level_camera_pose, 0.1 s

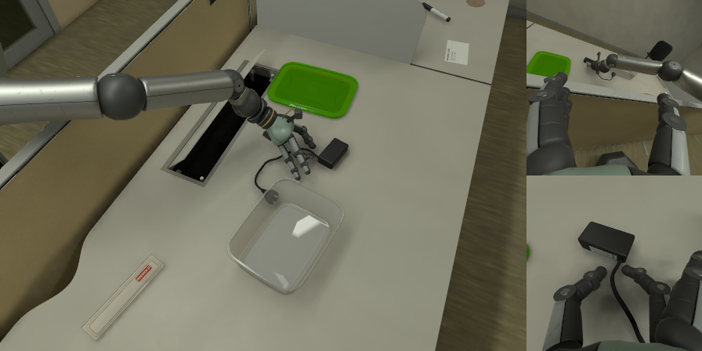R 109 882 717, 76 62 -20, -21 -6 -98, 21, tips 0 -20 145, 23 103 129, 0 19 147, -23 98 133. L -363 534 1007, 70 29 -65, -56 -35 -75, 126, tips 0 76 145, 23 -74 147, 0 -74 147, -23 -74 147. Camera 910, -2 81 58, 100 3 0
R527721429576562480479494402021t500500500i500500500m500500500r500500500 L409634502570529435444465425126t500500500i500500500m500500500r500500500

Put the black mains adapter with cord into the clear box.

R527722429576562480479494402020i500499501m500500499r500504496
